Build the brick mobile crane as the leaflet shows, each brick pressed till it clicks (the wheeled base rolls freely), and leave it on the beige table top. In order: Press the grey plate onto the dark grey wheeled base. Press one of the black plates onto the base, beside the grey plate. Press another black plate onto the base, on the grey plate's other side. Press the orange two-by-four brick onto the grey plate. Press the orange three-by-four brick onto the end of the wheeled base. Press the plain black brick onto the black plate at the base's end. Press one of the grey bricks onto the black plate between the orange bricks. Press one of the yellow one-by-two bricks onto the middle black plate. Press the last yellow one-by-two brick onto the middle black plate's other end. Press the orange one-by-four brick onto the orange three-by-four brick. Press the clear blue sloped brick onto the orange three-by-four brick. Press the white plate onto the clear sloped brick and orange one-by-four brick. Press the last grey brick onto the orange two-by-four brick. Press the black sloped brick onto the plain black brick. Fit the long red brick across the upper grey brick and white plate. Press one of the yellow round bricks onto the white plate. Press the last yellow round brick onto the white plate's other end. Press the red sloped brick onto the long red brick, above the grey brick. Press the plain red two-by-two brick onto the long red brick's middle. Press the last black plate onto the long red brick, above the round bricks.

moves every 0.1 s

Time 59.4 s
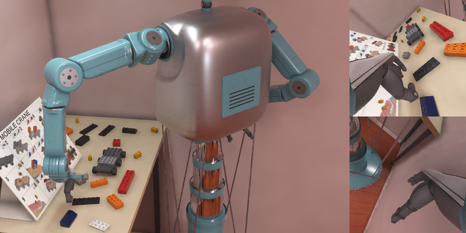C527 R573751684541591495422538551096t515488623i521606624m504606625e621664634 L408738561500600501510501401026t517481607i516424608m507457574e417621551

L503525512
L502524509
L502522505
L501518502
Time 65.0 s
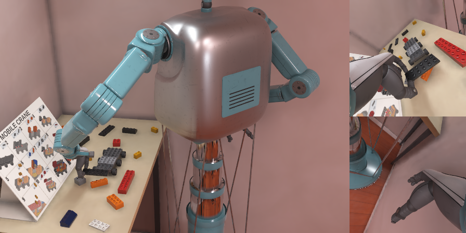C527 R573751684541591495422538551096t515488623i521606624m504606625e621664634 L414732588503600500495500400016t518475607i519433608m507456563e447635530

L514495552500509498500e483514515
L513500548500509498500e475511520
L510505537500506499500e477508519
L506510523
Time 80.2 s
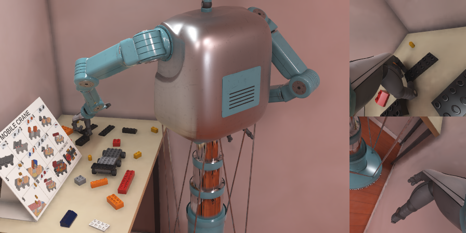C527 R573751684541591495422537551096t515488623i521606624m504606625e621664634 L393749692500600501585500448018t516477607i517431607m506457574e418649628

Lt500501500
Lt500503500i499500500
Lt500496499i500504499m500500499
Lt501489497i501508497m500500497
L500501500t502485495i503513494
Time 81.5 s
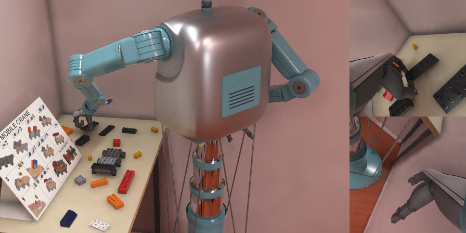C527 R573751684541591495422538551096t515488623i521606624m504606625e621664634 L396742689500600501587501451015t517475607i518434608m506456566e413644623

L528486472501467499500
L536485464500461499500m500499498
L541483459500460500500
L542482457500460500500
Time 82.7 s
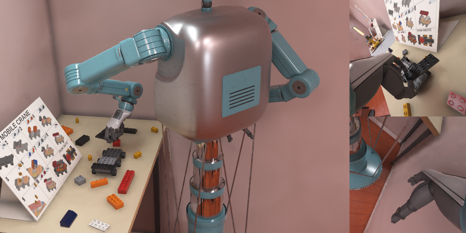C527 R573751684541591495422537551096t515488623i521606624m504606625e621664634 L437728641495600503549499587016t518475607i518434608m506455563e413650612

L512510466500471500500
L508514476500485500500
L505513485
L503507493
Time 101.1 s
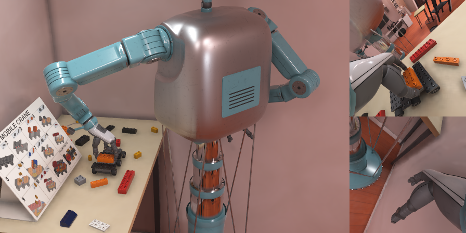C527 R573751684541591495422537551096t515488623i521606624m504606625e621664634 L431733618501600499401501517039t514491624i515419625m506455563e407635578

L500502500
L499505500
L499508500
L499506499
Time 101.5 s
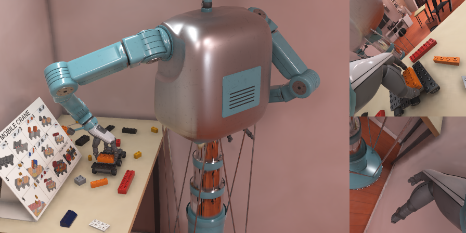C527 R573751684541591495422537551096t515488623i521606624m504606625e621664634 L431734618501600499401501517039t514492624i516420625m506455563e407636578

L499503499
Lt503471496
hold
hold
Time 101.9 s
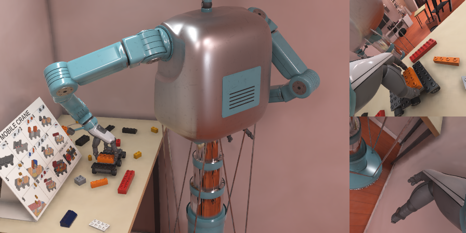C527 R573751684541591495422537551096t515488623i521606624m504606625e621664634 L431734618501600499401501517039t515492624i516420625m506455563e407635578

hold
hold
hold
hold
L500502500t501485499i501514498
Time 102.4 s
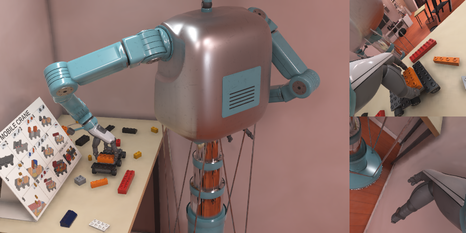C527 R573751684541591495422537551096t515488623i521606624m504606625e621664634 L431734618501600499401501517039t515492624i516420625m506455563e407635578

L500501501t499500500i500501500
L500500501t500501500i500499500
Lt500501500i500499500
L500498500t500501500i500498500
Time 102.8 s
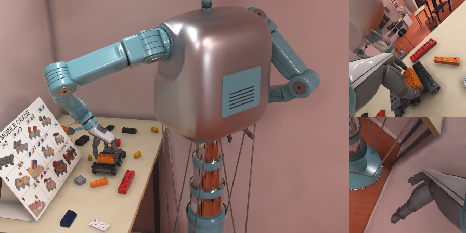C527 R573751684541591495422537551096t515488623i521606624m504606625e621664634 L431734618501600499401501517042t515494624i516418625m506455563e407635578

L500495500t500502500i500498500
L500491500t500506500i500491500m500501504
L500489500t500505500i499493500m500502507
L499488500t500502500m500502508
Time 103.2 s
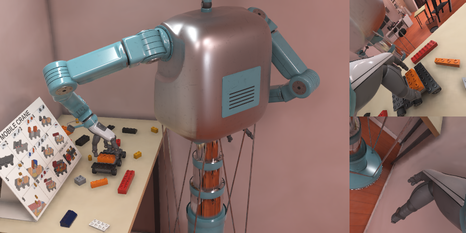C527 R573751684541591495422537551096t515488623i521606624m504606625e621664634 L431731618501600499401501517050t515498624i516410625m506456566e407634576

L500488500t500499500m500500506
L500492500m500499505
hold
hold
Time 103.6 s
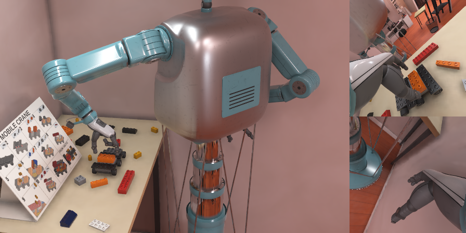C527 R573751684541591495422537551096t515488623i521606624m504606625e621664634 L431727618501600499401501517050t515498624i515410625m506456574e407632575

hold
Lt501494500i500506500
L500500500t501488500i500511500
Lt500488500i500512500
Lt500488500i500512500
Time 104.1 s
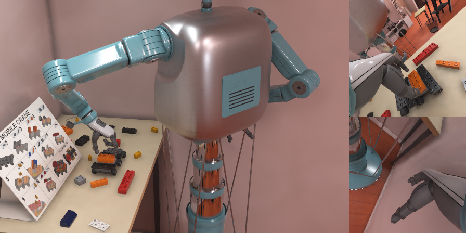C527 R573751684541591495422537551096t515488623i521606624m504606625e621664634 L431727618501600499401501517036t515488624i515419625m506456574e407632575

Lt500490500i500512500
Lt500491500i500512500
Lt500491500i500512500
L500500500501500500500t500491500i501513500
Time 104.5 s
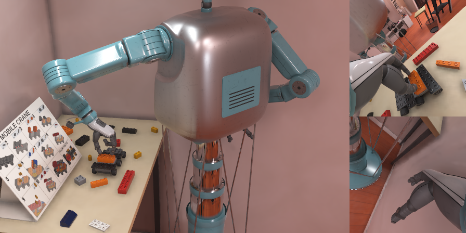C527 R573751684541591495422537551096t515488623i521606624m504606625e621664634 L431727618501600499401501517018t515477624i515433626m507456574e407632575

Lt500490500i500506500
L499500499t500489500i501506500
Lt500498499i500505499
L500500500500501500500t501490497i502515496m500500498
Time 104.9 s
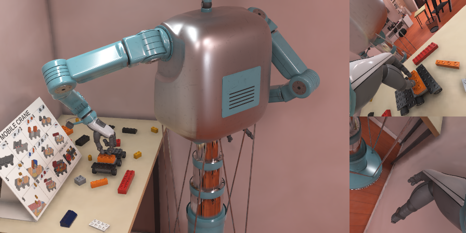C527 R573751684541591495422537551096t515488623i521606624m504606625e621664634 L431727618501600500401501517003t515467624i516442626m507456574e407632574

L500500500t500497500i500501500m499500500
Lt501493499i501505498
Lt501486495i502512494m500500498
Lt499501501i499496501m500500501
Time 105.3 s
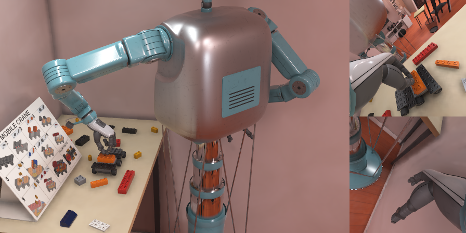C527 R573751684541591495422537551096t515488623i521606624m504606625e621664634 L431727618501600500402501518000t516461623i517449623m506456573e407632575

Lt500496499i500502499m501500500
L500500499t501489496i502509496m500500497
Lt500502501i499496501m500500501
L500500500501500501500
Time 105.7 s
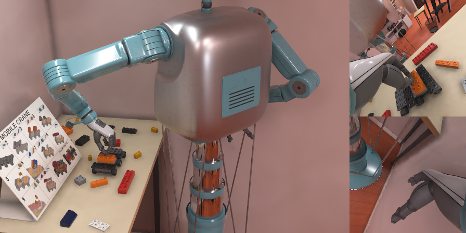C527 R573751684541591495422537551096t515488623i521606624m504606625e621664634 L431727618501600500402501518000t515459623i517449623m506456572e407632574

L500500500
hold
L500503499
L499505500
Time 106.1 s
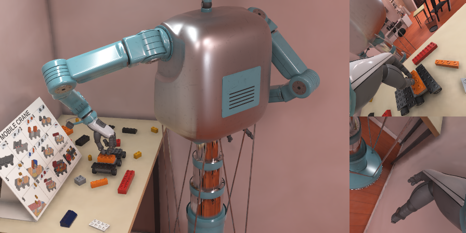C527 R573751684541591495422537551096t515488623i521606624m504606625e621664634 L431727618500600500402500518000t515463624i516444625m506456574e407632574

L498509500
L497512501
L497515501
L496517500
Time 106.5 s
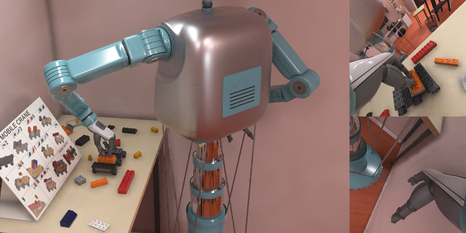C527 R573751684541591495422537551096t515488623i521606624m504606625e621664634 L431730618500600500402500518000t515463624i516443625m506456575e407633576

L496517499
L496515498i500500501
L498508497
L501499497t500496499i500504499m500500499
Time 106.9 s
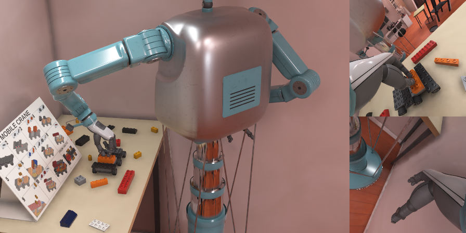C527 R573751684541591495422537551096t515488623i521606624m504606625e621664634 L431730618500600500402500518000t515463624i516443625m506456575e407633576

L501492498t501492498i501506498m500500497
L500487501t501494498i501504498
L495485510t500498499i500501499m500500497
L489487518t499504501i499497501m500500502
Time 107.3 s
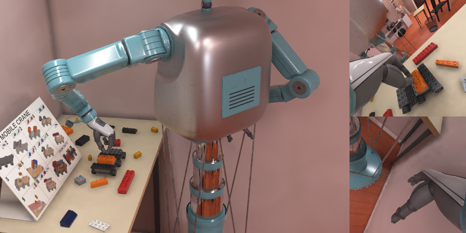C527 R573751684541591495422537551096t515488623i521606624m504606625e621664634 L430725619500600500402500518000t516459623i517446624m506456572e407631574

L491492515m500500502
hold
L500500500m500500501
Lt500501500
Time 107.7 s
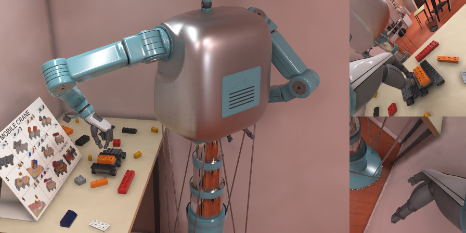C527 R573751684541591495422537551096t515488623i521606624m504606625e621664634 L428723623500600500402500518000t515462624i516443625m506456574e406631576

hold
hold
hold
L501490505t500503500i499497500
L501481512500503500500t500509500i499491500
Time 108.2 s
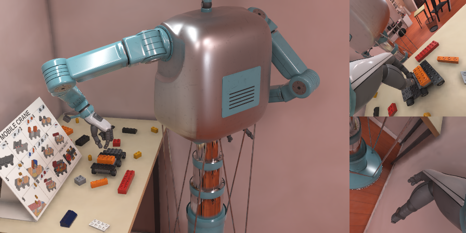C527 R573751684541591495422537551096t515488623i521606624m504606625e621664634 L428722623500600500402500518000t515463624i516443625m506456574e406631576

L502483519500516500500t500514500i499486500
L503491523500530500500t500517500i499482500e495505539
L504497530499538500500t500518500i500481500
L503499535499541500500t500519500i500482500
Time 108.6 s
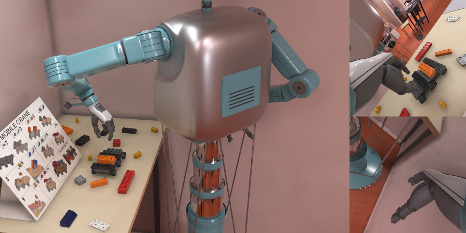C527 R573751684541591495422538551096t515488623i521606624m504606625e621664634 L428717633500600500414500551025t515481624i515424625m506456574e404632589

L502500537500541500500t500518500i500483500
L500501536500541500500
L494503533500541500500
L487504531500541501500
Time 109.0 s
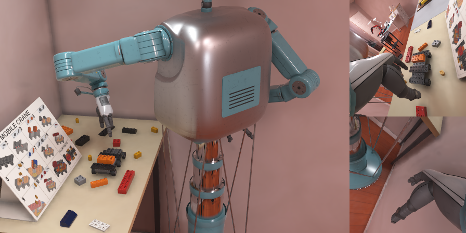C527 R573751684541591495422538551096t515488623i521606624m504606625e621664634 L427718647501600500458500591051t515498624i515408626m506456574e407636612

L479505528501541501500
L474506525501541501500
L470507523500541500500
L468507522500541500500
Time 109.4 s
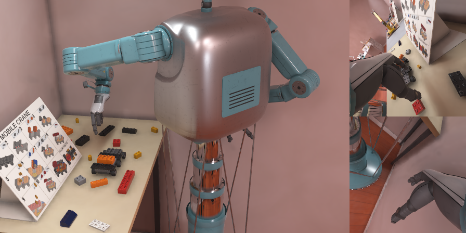C527 R573751684541591495422537551096t515488623i521606624m504606625e621664634 L417720658501600500516500599052t515499624i515408626m506456574e410636624

L468507522501541501500e503492512
L468508522501542501500
L468508522501542500500
L468508522501541500500
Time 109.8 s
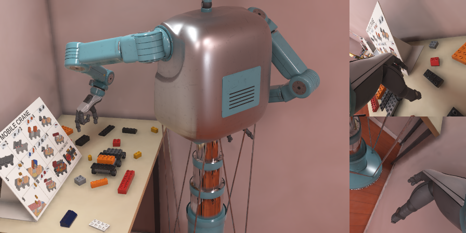C527 R573751684541591495422537551096t515488623i521606624m504606625e621664634 L403723667501600499569500573052t515499624i515408626m506456574e411633628

L468508521501541500500
L468508521501541500500
L468508522501542500500
L468508522501542500500
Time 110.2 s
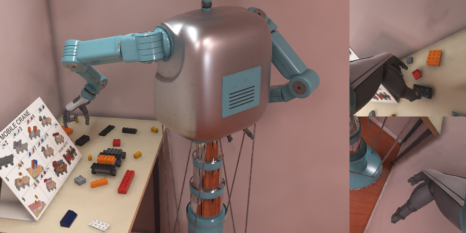C527 R573751684541591495422537551096t515488623i521606624m504606625e621664634 L390726675500600499598500522052t515499624i515408626m506456574e410631626

L468508521501541500500
L470507520501541499500e494504485
L474507517501540499500e495505484
L479508513502537499500e497509486
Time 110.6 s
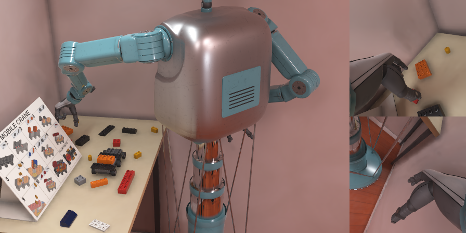C527 R573751684541591495422537551096t515488623i521606624m504606625e621664634 L377729684500600498593499464052t515499624i515408626m506456574e408632621

L483510510502524500500e502512496
L486513508501510500500
L492510506
L497504502501500499500
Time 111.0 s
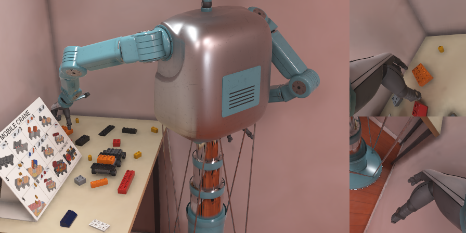C527 R573751684541591495422537551096t515488623i521606624m504606625e621664634 L372733687500600499583500445052t515499624i515408626m506456574e410636623

hold
hold
hold
hold
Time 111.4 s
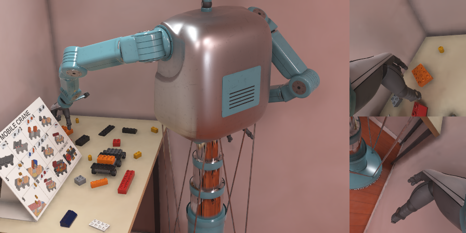C527 R573751684541591495422537551096t515488623i521606624m504606625e621664634 L371733687500600500583500445052t515499624i515408626m506456574e410636622

hold
hold
L500506508
L501513516500500501500
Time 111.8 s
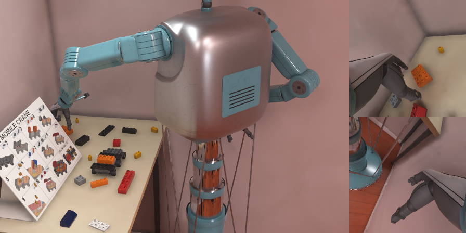C527 R573751684541591495422537551096t515488623i521606624m504606625e621664634 L371735689501600500583499445052t515499624i515408626m506456574e411637624

L502517518
L501517514
L500517507501500500500e517523509
L500515503
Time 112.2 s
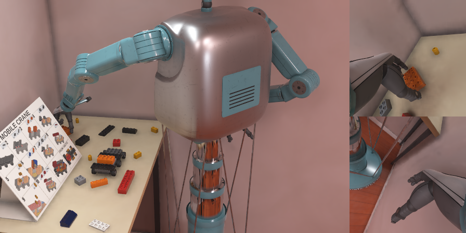C527 R573751684541591495422537551096t515488623i521606624m504606625e621664634 L372742693500600500583500445052t515499624i515408626m506456574e418646631

L499510500
L500503501
hold
hold
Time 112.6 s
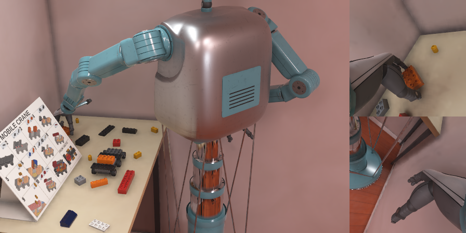C527 R573751684541591495422538551096t515488623i521606624m504606625e621664634 L372744694500600501583500445052t515499624i515408626m506456574e420649632

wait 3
Lt500494500i500504500
hold
Li500504500
Lt500495500i500504500
Lt500495500i500504500
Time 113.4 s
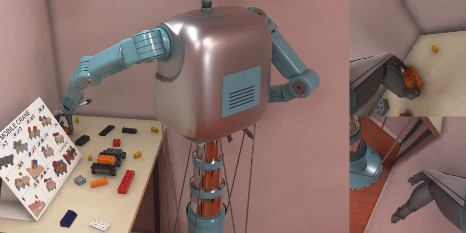C527 R573751684541591495422537551096t515488623i521606624m504606625e621664634 L372744694500600501583500445044t515493624i515412626m506456574e420649632

Li500504500
Lt500496500i500504500
Lt501491500i501509500m500500499
Lt501481498i501519498m500500497
Lt502472496i502528496
Lm500500497
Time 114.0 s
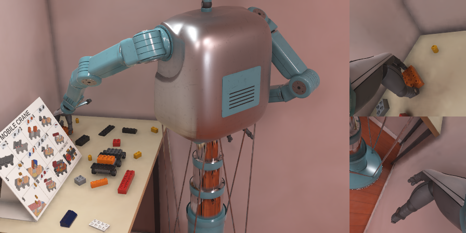C527 R573751684541591495422537551096t515488623i521606624m504606625e621664634 L372744694500600501583500445038t515489624i515416625m506456572e420649632

Lt502471495i503529495m500500497
Lm500500497
Lm500500497
L501494499
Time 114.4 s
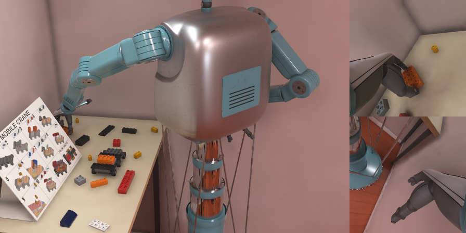C527 R573751684541591495422537551096t515488623i521606624m504606625e621664634 L372744694500600500583500445037t515489625i515416625m506456568e420649632

L504484496m500500497
L508480491500492500500
L513484487500477500500
L517489485500466500500m500500497
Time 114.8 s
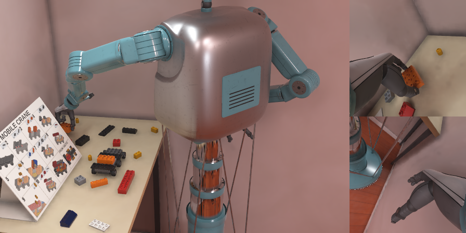C527 R573751684541591495422537551096t515488623i521606624m504606625e621664634 L376737690500600501593501463037t515489625i515416625m506456565e414642627

L521491482500461500500
L523493478500459499500
L525494476500458499500
L525494476499459499500
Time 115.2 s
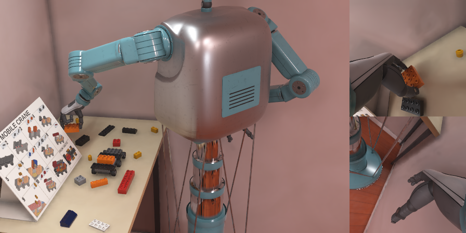C527 R573751684541591495422538551096t515488623i521606624m504606625e621664634 L385733681499600502598500520037t515489625i515416625m506456563e414641627

L526494477499459499500
L526494478499459499500
L525494477499458499500
L525495476499458499500
